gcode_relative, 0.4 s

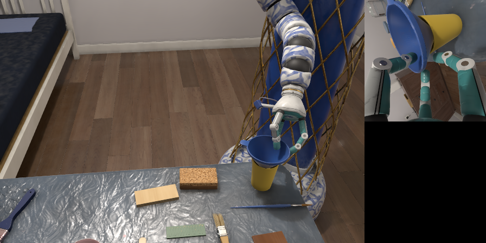R 541 199 125, 73 28 -63, -68 38 -62, 32, tips 0 -24 146, 21 12 147, -21 12 146. Camera 1243 419 732, -61 -51 -60, -64 77 0

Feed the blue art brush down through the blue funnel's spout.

G91 G1 X-20.0 Y-8.8 Z29.4 A0.0 B0.0 C0.0 S32.2
